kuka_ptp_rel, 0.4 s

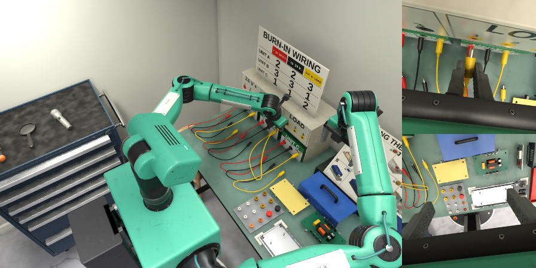R joints 97 21 -69 78 -89 114 -121, 644 -95 1216, 0 0 -100, 0 -100 0, 110. L joints 84 42 -90 90 67 -71 53, 727 245 972, 40 1 -91, 1 -100 0, 14. Torso joints 663. Base. Camera 1 -417 2004, 29 60 -75, 86 -50 -7

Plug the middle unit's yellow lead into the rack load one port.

L: PTP_REL {A1 -0.14, A2 -1.72, A3 0.48, A4 -3.80, A5 0.59, A6 0.47, A7 -2.18}
L: GRIP(7.9)
